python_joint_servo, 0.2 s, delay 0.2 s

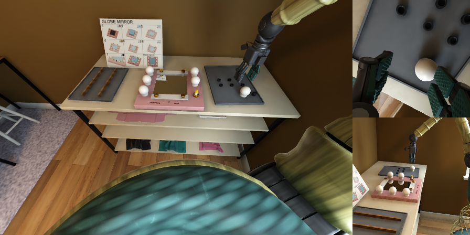R joints 170 28 -24 116 -28 -46 -4, 545 -552 131, 1 1 -100, -11 -99 -1, 66. Torso joints 460. Base. Head -19 52. Camera 120 -22 521, 58 -20 -79, -33 -95 0
arm.servo_j([2.967, 0.483, -0.418, 2.022, -0.487, -0.802, -0.070])
arm.gripper.move(0.066)
torso.move(0.460)
base.move(0.000, 0.000, 0.000)
head.move(-0.333, 0.913)

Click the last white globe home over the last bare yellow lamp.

arm.servo_j([2.922, 0.472, -0.521, 2.021, -0.416, -0.722, -0.233])
head.move(-0.332, 0.913)
